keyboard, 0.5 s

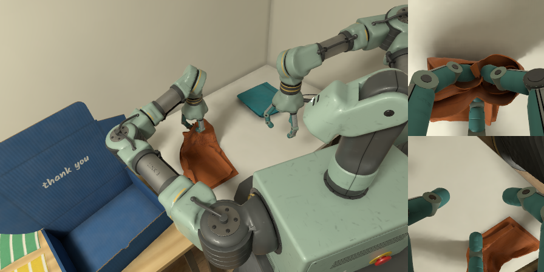R 206 606 622, 0 100 0, -74 0 -68, 68, tips 0 -42 147, 36 21 147, -36 21 147. L -107 657 704, -10 99 13, 47 -7 88, 7, tips 0 15 142, 9 -3 143, -9 -3 142. Base. Camera 785, -8 71 70, 99 11 0

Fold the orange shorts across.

L> w1 z13
